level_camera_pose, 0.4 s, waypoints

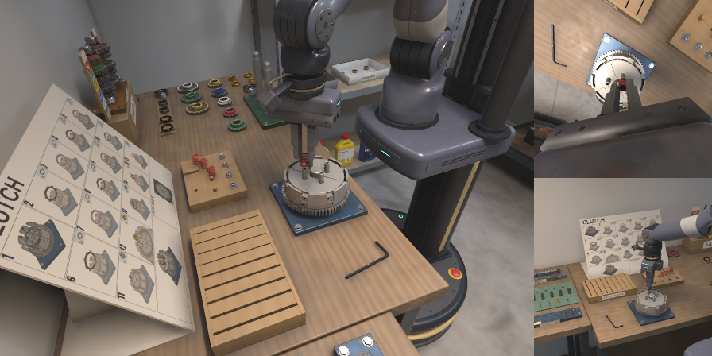R 42 333 483, -1 100 0, -90 0 45, 15. Base. Camera 1344, -5 63 78, 100 8 0
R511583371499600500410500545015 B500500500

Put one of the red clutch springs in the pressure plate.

R511585371500600500410500545000
